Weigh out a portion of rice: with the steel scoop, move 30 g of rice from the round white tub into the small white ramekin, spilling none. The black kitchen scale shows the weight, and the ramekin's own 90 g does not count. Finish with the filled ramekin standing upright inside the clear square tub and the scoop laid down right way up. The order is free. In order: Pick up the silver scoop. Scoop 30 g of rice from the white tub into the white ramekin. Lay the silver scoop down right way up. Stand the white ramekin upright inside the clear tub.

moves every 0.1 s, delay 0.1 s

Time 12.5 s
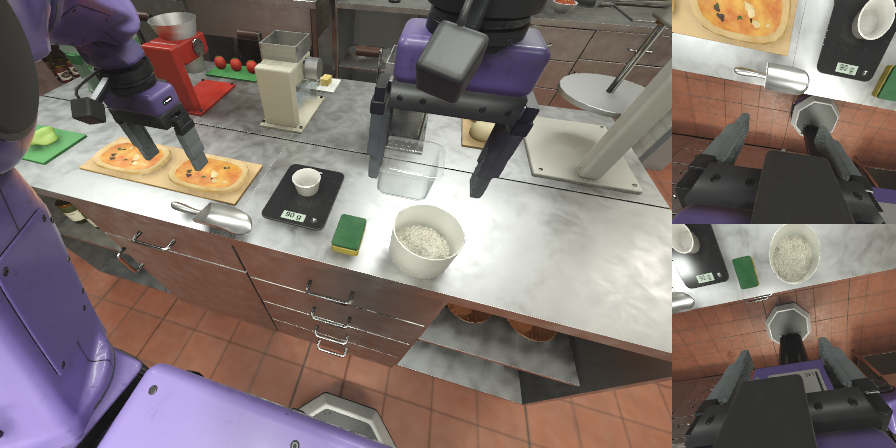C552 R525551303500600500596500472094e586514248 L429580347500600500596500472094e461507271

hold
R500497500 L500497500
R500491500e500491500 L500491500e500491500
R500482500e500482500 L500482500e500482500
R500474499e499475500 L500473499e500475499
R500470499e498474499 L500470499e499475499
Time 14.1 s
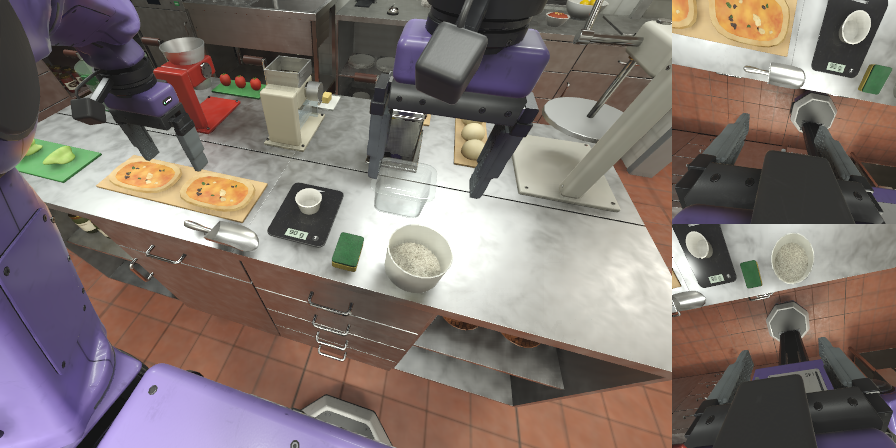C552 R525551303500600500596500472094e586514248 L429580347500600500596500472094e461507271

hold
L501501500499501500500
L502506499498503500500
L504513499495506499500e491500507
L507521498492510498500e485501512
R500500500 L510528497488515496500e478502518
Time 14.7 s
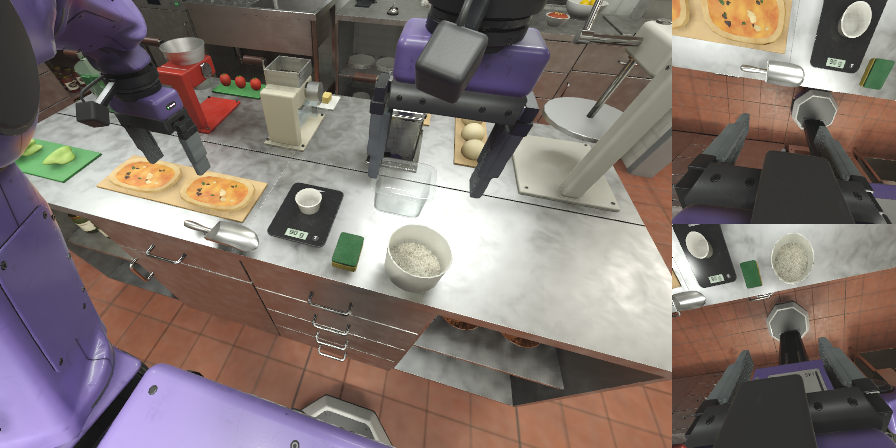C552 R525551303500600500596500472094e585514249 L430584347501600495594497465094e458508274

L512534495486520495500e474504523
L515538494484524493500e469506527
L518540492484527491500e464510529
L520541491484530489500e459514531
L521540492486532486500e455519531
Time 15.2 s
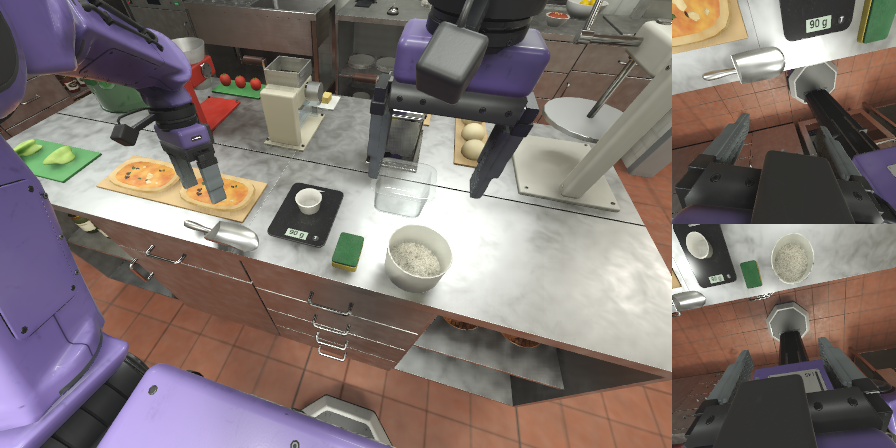C552 R525551303500600500596500472094e586514248 L436599344505596472576478439094e448510283

L521537493488534484500e451524531
L520533495491534482500e448530529
L519529499494533480500e446535525
L516524503498532478500e446540521
L511520508502529477500e446544515
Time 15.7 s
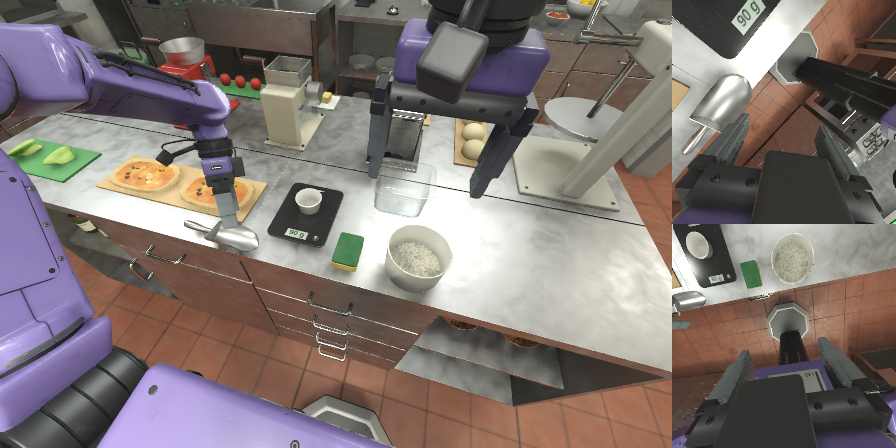C552 R525551303500600500596500472094e586514248 L446616342510587452519451415094e420526299

L505516513506525477500e446547509
L497512518509521478500e448549502
L488509521512517480500e451550496
L478507523514513483500e454549489
L469505523515509486500e458547484
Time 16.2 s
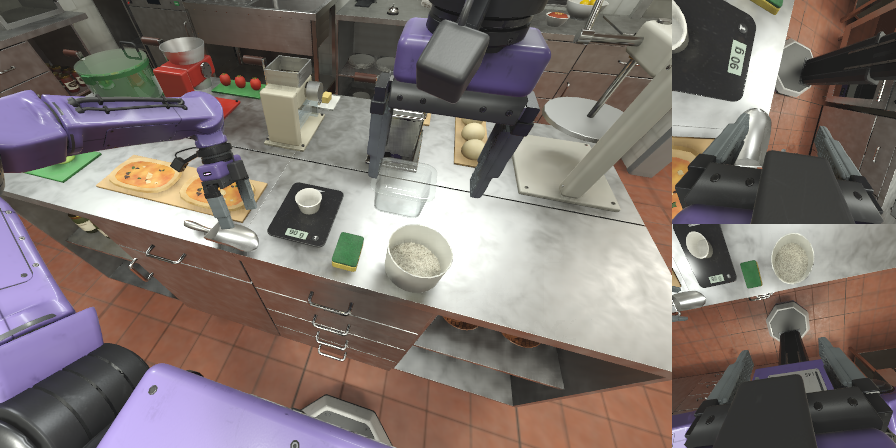C552 R525551303500600500596500472094e586514248 L445621349522588457476462410094e401543301

L462504522515505488500e463544480
L456505519515501491500e468540478
L452505516514499494500e472535474
L452505511512498497500e477530474
L454504507510497498500e482525477
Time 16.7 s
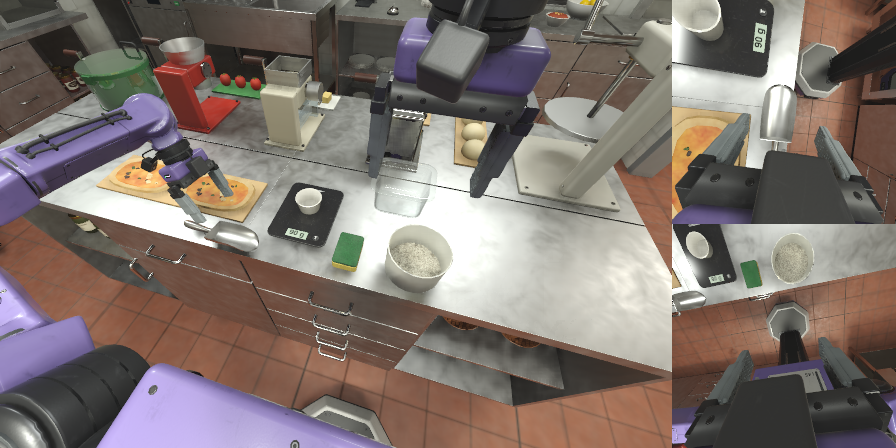C552 R525551303500600500596500472094e586514248 L424624359535591479468491406094e383566290

L459504504508496499500e485522479
L466503502506497500500
L475503500504498501500
L485501500503499501500
hold
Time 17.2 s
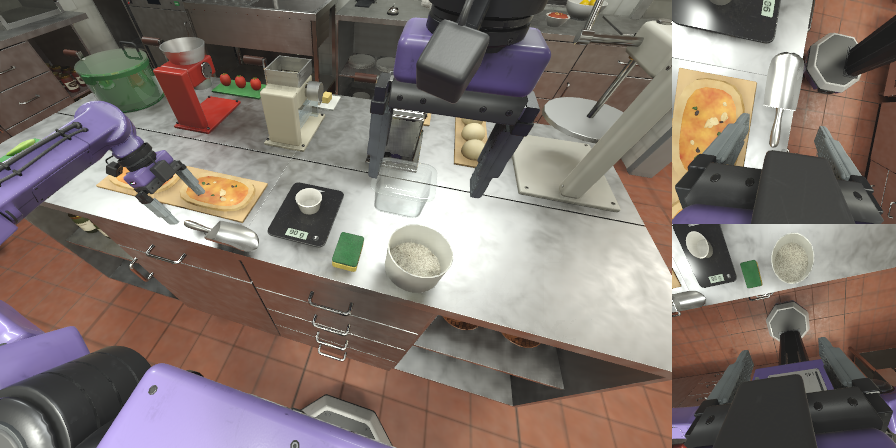C552 R525551303500600500596500472094e586514248 L409626360536593489472500404094e378573283

hold
L501500500
hold
hold
R504507503502500500460 L500505500500500500460
R509516506504499499460 L500512500500500500460
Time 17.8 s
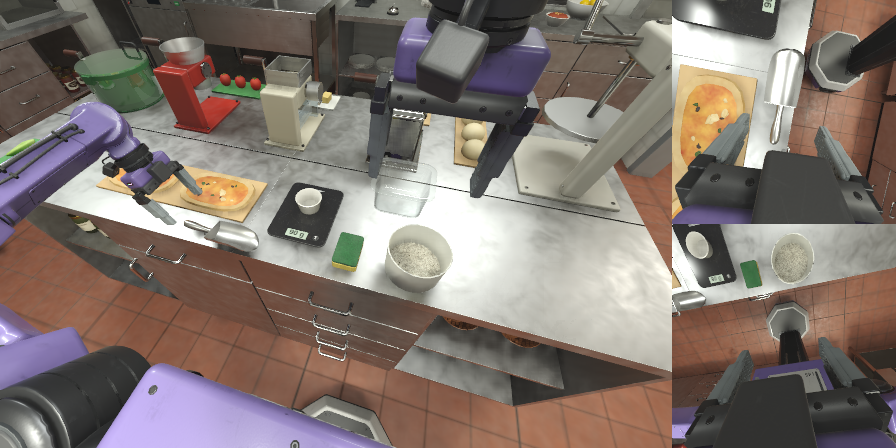C552 R525551303500600500596500472094e586514248 L409626360536593490472500404094e378573282

R518530512507499498460 L500522500500500500460
R526540517510499497484 L501529500500500500481
R531549521512499497500 L500528499
R532552522513498496500 L500520500
R532553522513498496500 L500511500
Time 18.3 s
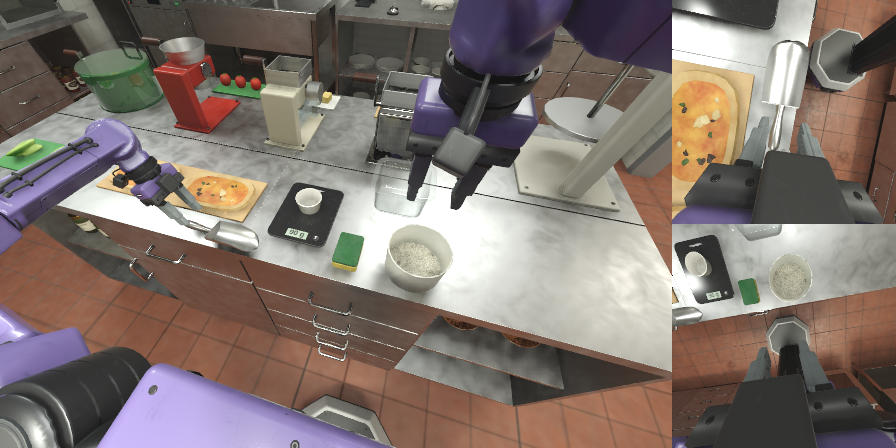C552 R533565309503599512596500473042e595518248 L409635360536593489472500404042e378574283

R532553522513498496500
R532553522513498497500
R533553522513498497500
R533553522514498497500
R533552522514498497500
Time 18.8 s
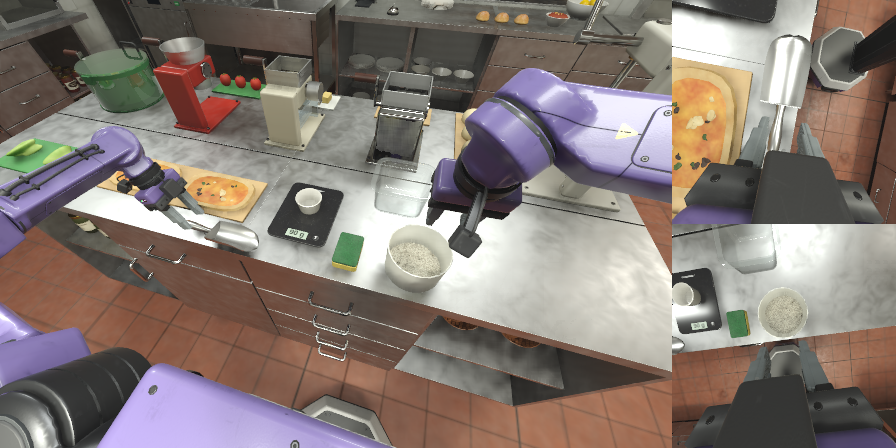C552 R549592321508594534597500477042e609530249 L409638360536593490472500404042e378574283

R532552522514498497500
R532552522514499496500
R531551521514499497500
R529547520513499497500
R524537516510499498500
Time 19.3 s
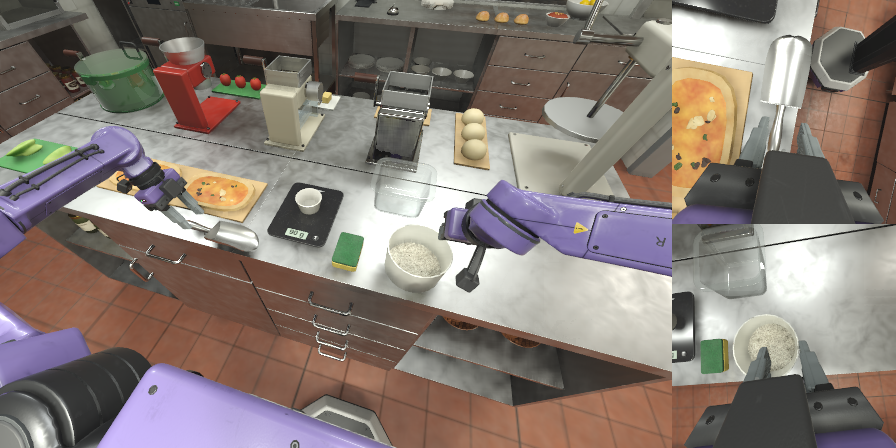C552 R564616331511584553598500479042e616540250 L409638360536593490472500404042e378574283

R517526511507499498500
R510513506
R504505502
hold
hold
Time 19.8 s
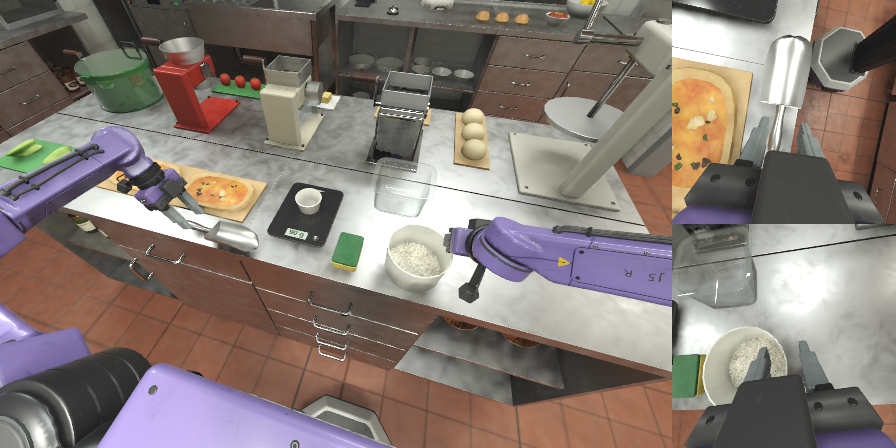C552 R569626335512579560598500481042e618544251 L409638360536593490472500404042e378574283

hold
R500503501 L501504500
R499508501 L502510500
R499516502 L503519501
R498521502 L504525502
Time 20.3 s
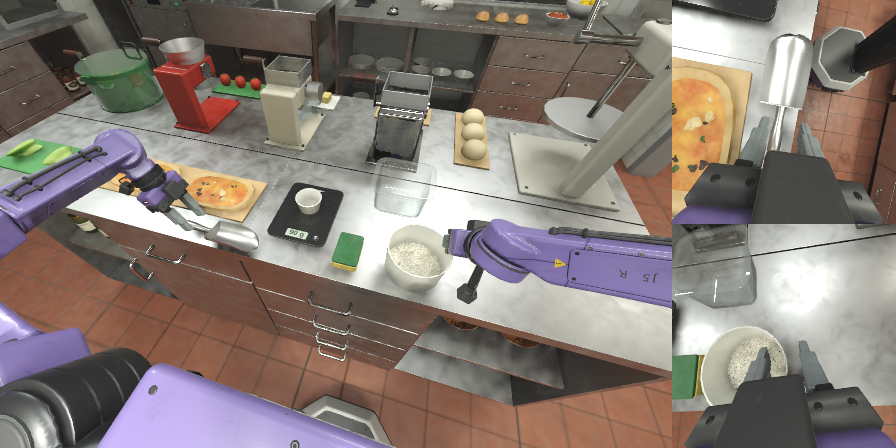C552 R569628335512579560598500480042e617545253 L409641360536593490472500404042e379574284

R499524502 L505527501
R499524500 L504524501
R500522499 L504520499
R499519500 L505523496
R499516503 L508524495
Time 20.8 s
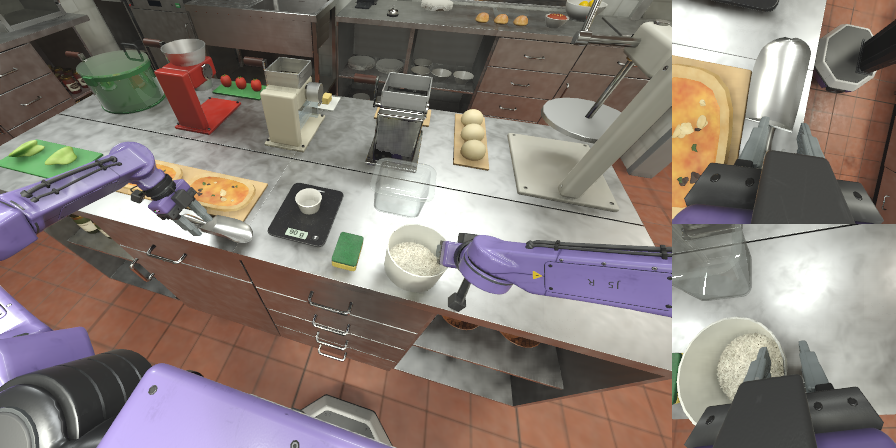C551 R569638336512579560598500480042e616549259 L410647363536593493472503404042e379573288

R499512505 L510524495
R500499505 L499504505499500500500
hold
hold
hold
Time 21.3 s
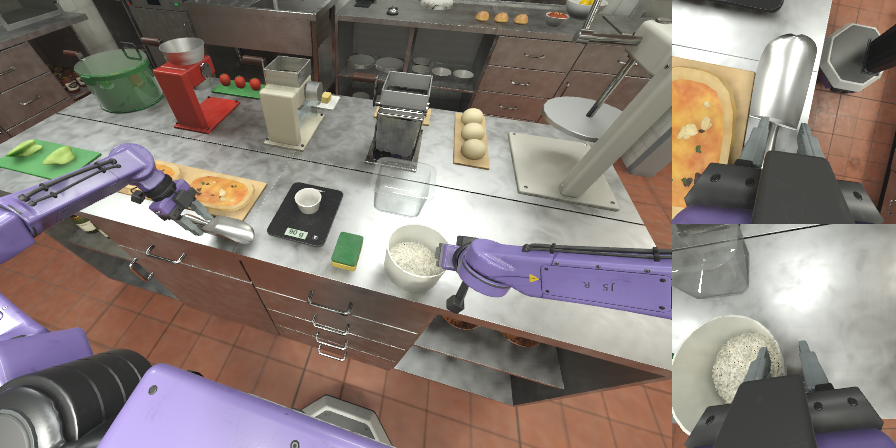C552 R569639335512579560598500480042e616549258 L411648362537593495473506404042e379574285

hold
R500499499 L499500497
R499500501 L498500499
hold
L499500501
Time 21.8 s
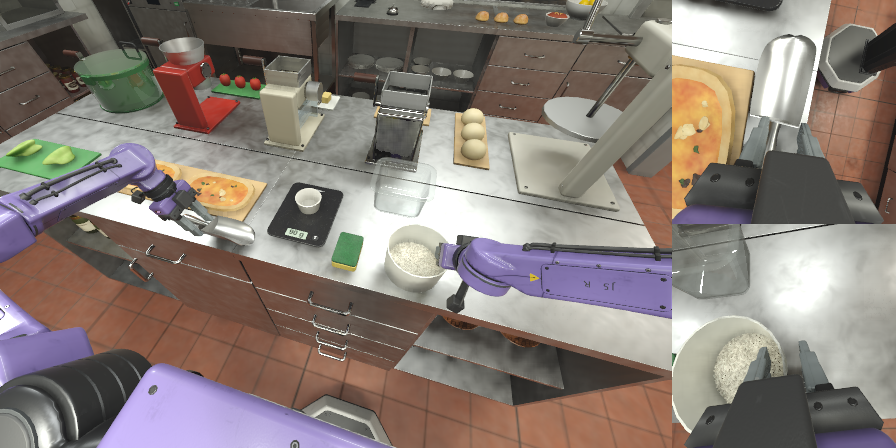C552 R569639336512579560598500480042e616549258 L411648362537593494473504404042e379574285

R500501499 L498499502499501500500
R500503499 L495498504498502501500
R500504499 L491498507497503501500
R500505500 L489498509497503501500
R500504500 L491499507497503501500
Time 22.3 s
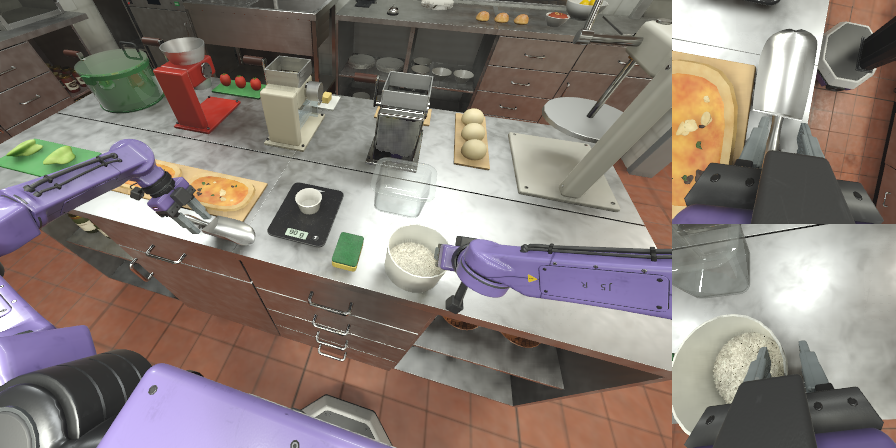C552 R569640336512579560598500480042e616550259 L408647364536593489470501405042e382572290

L494499505
R500501499501500500500
L499499500
hold
hold
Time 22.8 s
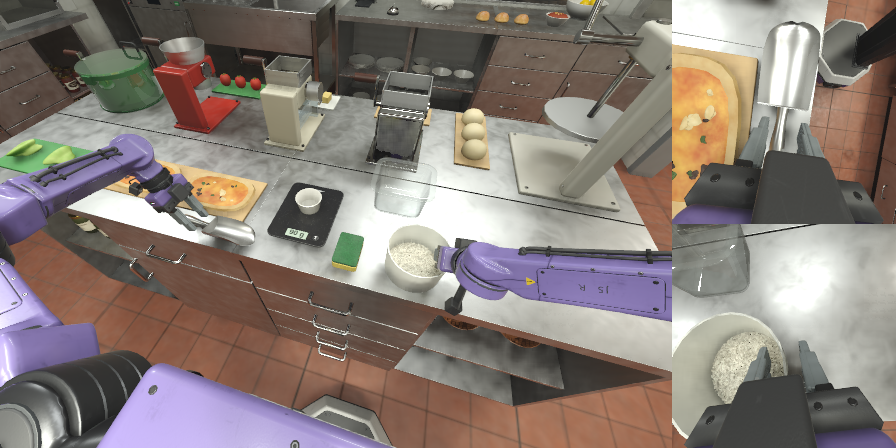C552 R568641335512579561598500480042e616550259 L406647365535593487468499405042e384571292

hold
L501502500
L502505499500499499500
L502509499500498499500
L503513498
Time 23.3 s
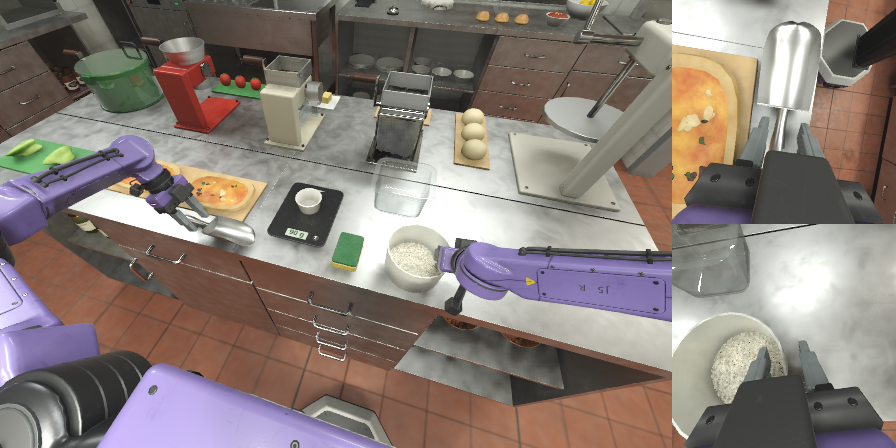C552 R568641335512579561598500480042e616550259 L407649365536593488469499405042e383571292

L504513498500498500500
L506511498
L508507498
L508503497
L507501498
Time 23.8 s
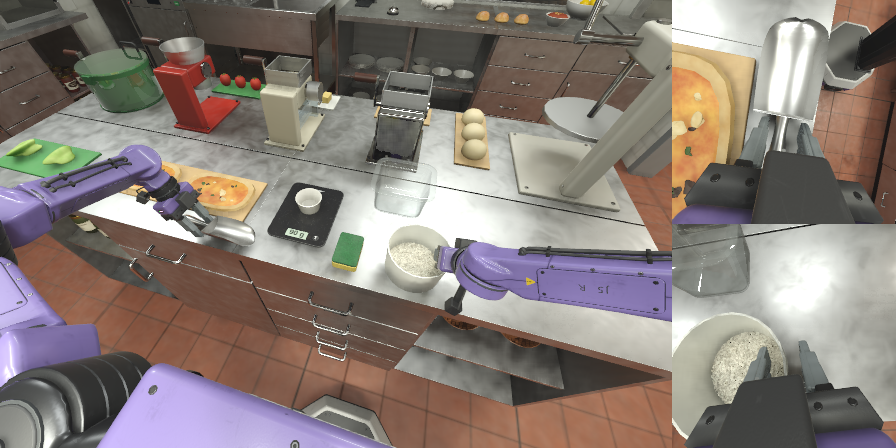C552 R568641335512579561598500480042e616550259 L410653364536593488471499404042e384572293

L505500498
hold
hold
hold
R500500500500500500460 L500499500500500500460
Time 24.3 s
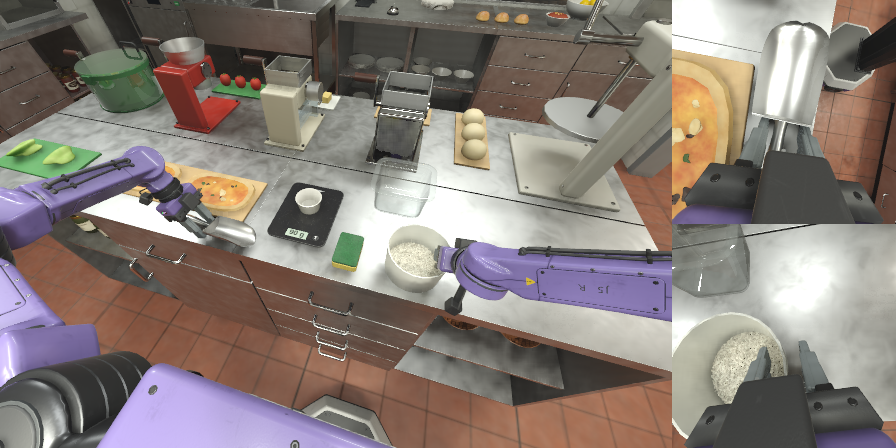C552 R568641335512579561598500480042e616550259 L411653364536593489471499404042e383572292

R501500500500500500460 L500499500500500500460
R500500500500500500467 L500500500501500500473
hold
hold
hold
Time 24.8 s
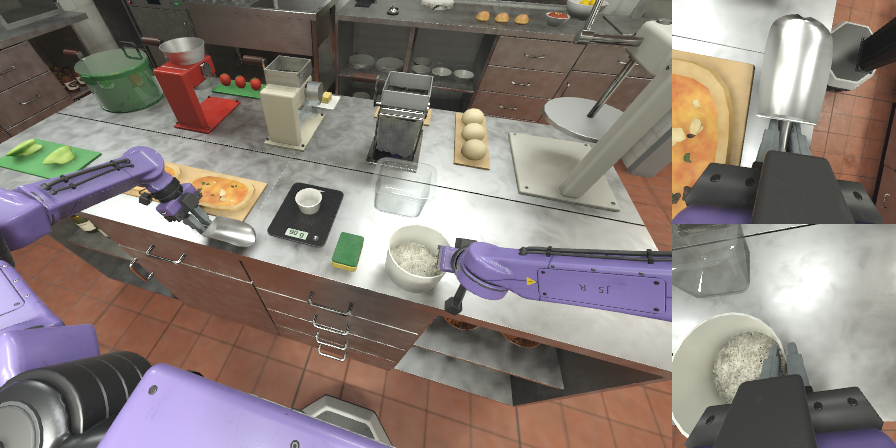C552 R568641336512579561598501480013e616550259 L411653364536593489471500404017e383572292

hold
hold
L500499500
R500497500500499502500 L500496500
R499494500501499505500 L500491500
R498490500502500511500 L501482500
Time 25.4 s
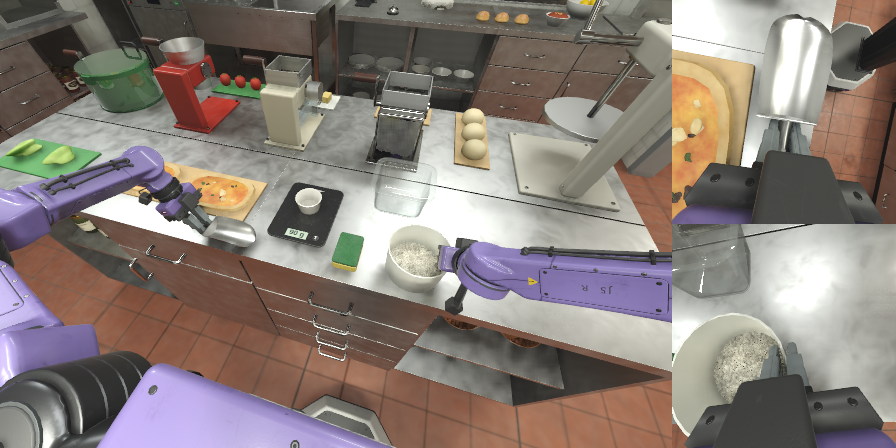C552 R568640335510579561598503480012e617550258 L411653364536593489471500404017e383572291

R498489500504500515500 L503473499
R497490501505500519500 L507464497
R496492500505500521500 L511460496
R496493500504500522500 L516459496
R496493501504500522500 L520463495500500500500
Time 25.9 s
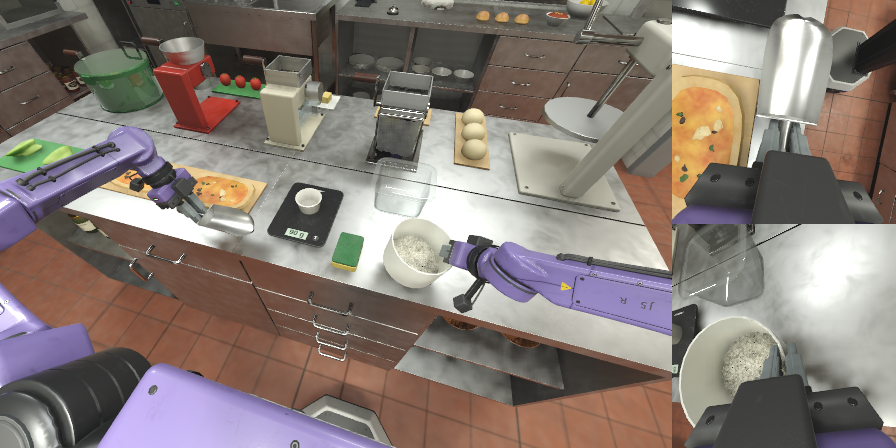C552 R567637336489575565594530482011e625556249 L413638363536593490471501404017e381571288

R497493501505501522500 L526472495501500501500
R497494501505501522500 L531481494502500502500
R497493500505500522500 L535487494502500502500
R497493500504500522500 L536488494503499502500
R497492500504500522500 L536490494503499502500
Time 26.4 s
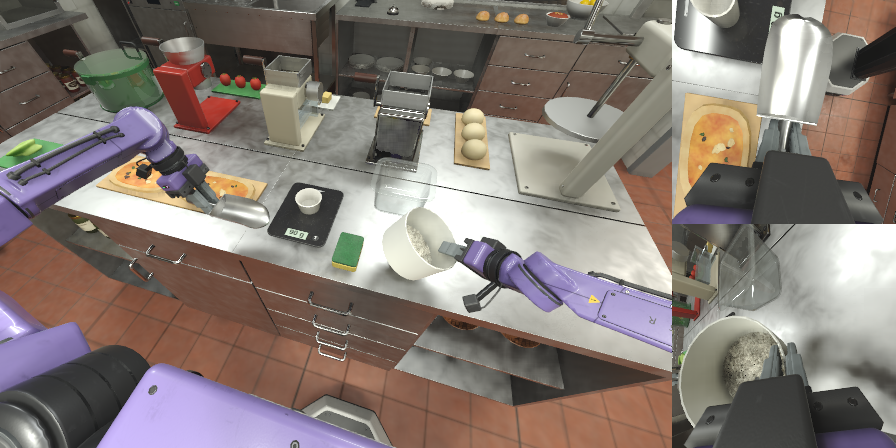C552 R565634336462560570575564485011e632566236 L428627361532594493472502404017e380569286

R497492500505500522500 L536490494503500502500
R498492500505500522500 L537490494503500502500
R498492500504500522500 L537490493503500502500
R498492500504500521500 L537490493503499502500
R498493500504500520500 L536490494503500502500e508490510
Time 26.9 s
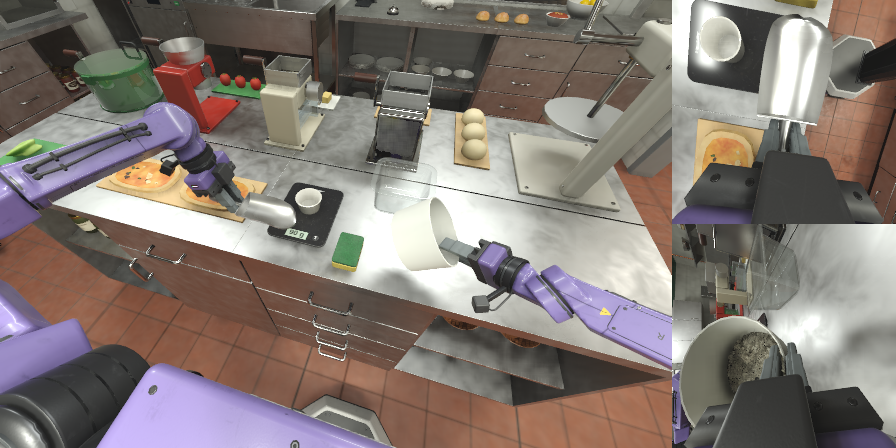C552 R563630337444539573548587490011e633574230 L445623358528596498472506404017e383565290

R499494500504500517500 L536490494503500502500e509490511
R500495500503501513500 L536490494503500502500
R500498499501501504500 L536490494503500502500
R500501499499500495500 L537490494503500502500
R500503499498499487500 L537490493503500502500
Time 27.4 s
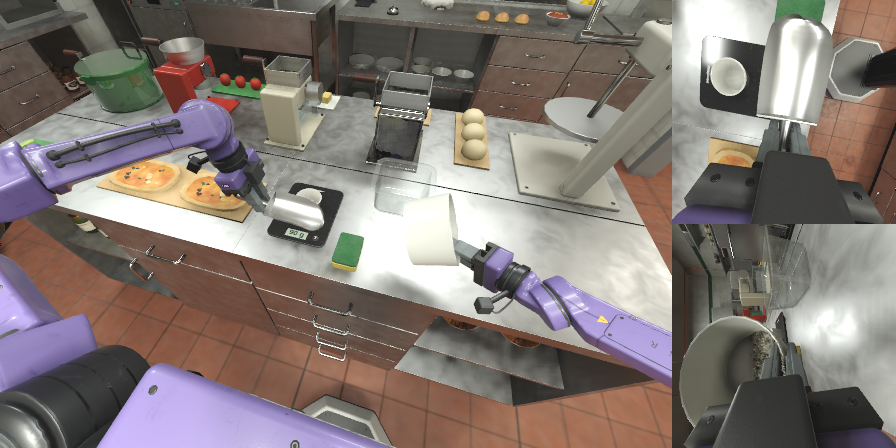C552 R563629336440529575536593493011e634579229 L462619356524597502472509404017e389558296

R501505499497500483500 L536490494503499502500
R502506499496500481500 L535490494503499502500
R502506499496500480500 L532491494503500502500
R502505499496500479500 L525493495e515491510
R503506499496500479500 L517495497502500500500
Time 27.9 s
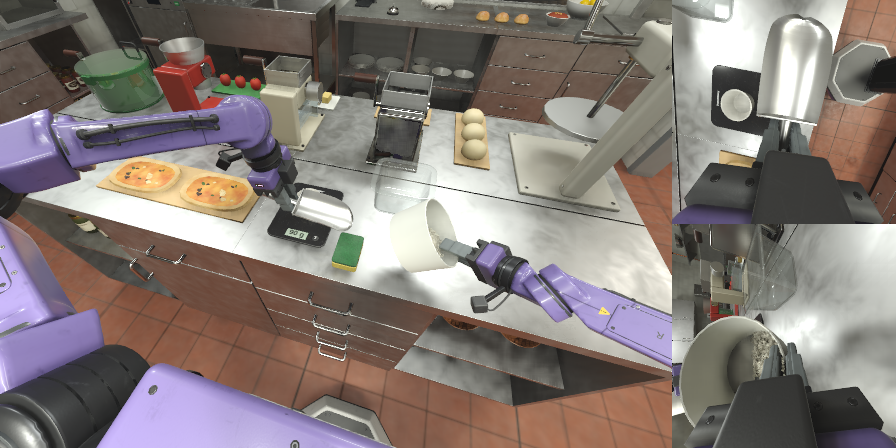C552 R564632336453551572563576487011e633570233 L477615353520598507472513405017e397550302

R503505499496500480500
R502505499496500480500e494483515 L503498499
R502503498496500480500e492484517
R503504498496500479500
R504503498496500479500
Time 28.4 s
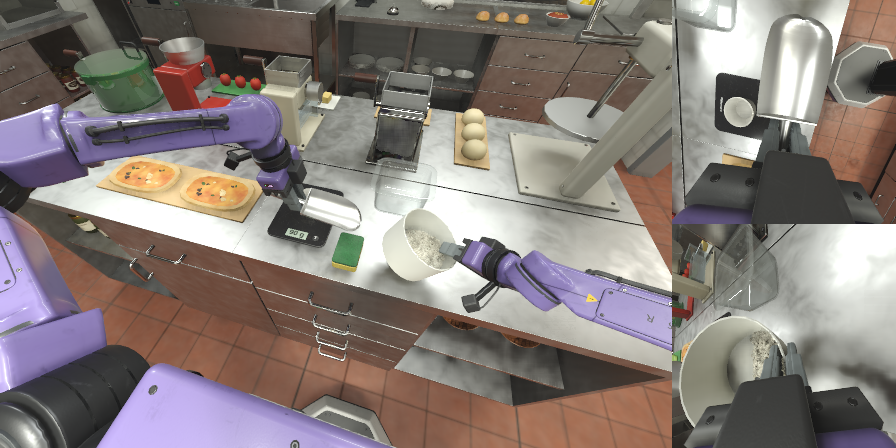C552 R566635336475569568586549483011e629562241 L480614353521598508473514405017e399550303

R504504499496500479500
R503504499495500480500 L499500500
R503505499496500480500
R503506499496500481500e480484525
R503507499497500482500
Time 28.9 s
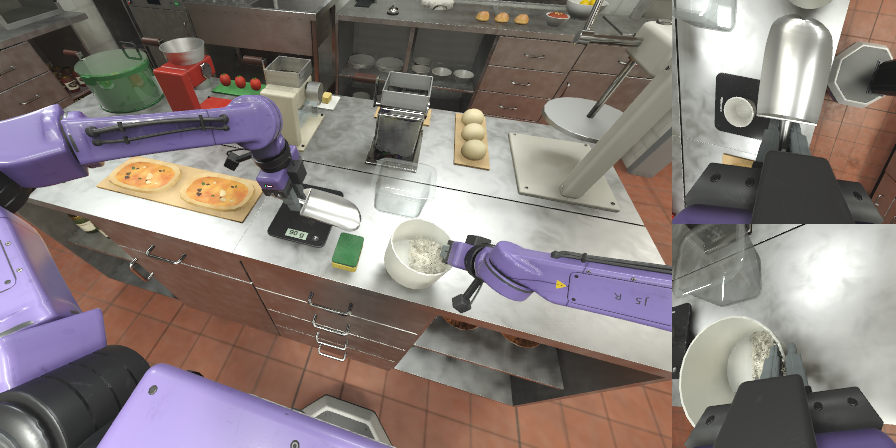C552 R568638336500578563597515480011e621552253 L480615353521598508473514405017e399550303

R502508499497500486500
R502506499498500490500
R501504498
hold
R501503500
